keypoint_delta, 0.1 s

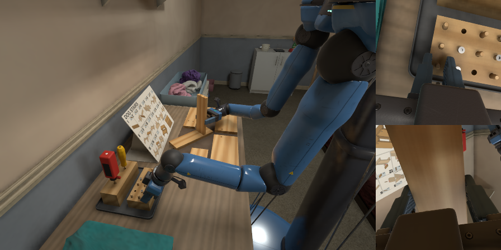R 84 565 995, -80 1 -60, 60 1 -80, 72. L -159 609 479, -49 87 7, 16 0 99, 19. Base. Camera 681, 0 52 85, 100 0 0

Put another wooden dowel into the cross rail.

R500500500506500491495500507 L500500500497500481503500518 B500500500
